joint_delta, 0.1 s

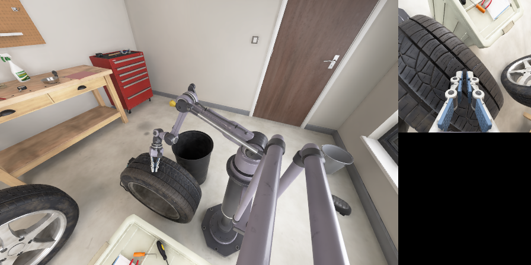R joints 4 71 154 29 95 35, 506 78 678, -5 49 -87, 63 69 35, 7. Camera 37 403 1396, 33 -69 -64, -90 -43 0

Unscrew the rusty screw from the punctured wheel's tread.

R501503500500498499501
